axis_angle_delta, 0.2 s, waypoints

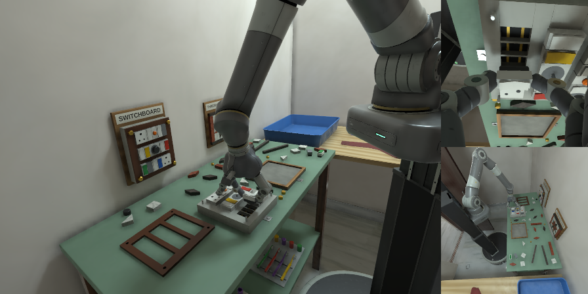R 466 -33 903, -16 -24 -96, 79 -61 2, 39, tips 0 -33 176, 30 104 173, 0 30 177, -30 96 176. Base. Camera 532 602 1291, 2 -94 -33, -100 0 -8

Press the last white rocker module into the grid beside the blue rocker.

position: 0.2 0.3 0.9; rotation: -0.91 0.41 0.02 0.2; gripper: 2.4; thumb: 0.0 1.2 -0.3; index: 0.0 0.5 -0.3; middle: 0.0 -1.9 -0.5; ring: 0.0 0.0 0.0
